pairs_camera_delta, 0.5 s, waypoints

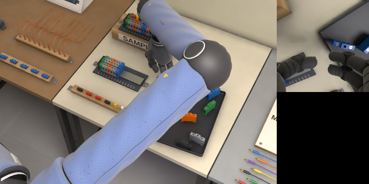R 79 -67 1660, 2 61 79, 53 67 -53, 21, tips 0 -23 159, 15 21 160, -15 21 160. Base. Camera 2181, -2 -60 -80

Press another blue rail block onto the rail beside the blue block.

position x=+53 y=+18 z=-11 rotation rx=+0.0 ry=-8.4 rz=-10.8 grip=+1 thumb thumb_x=+0 thumb_y=+0 thumb_z=+0 index index_x=+0 index_y=+0 index_z=+0 middle middle_x=+0 middle_y=+0 middle_z=+0 | base forward=+0 left=+0 turn_left=+0.0
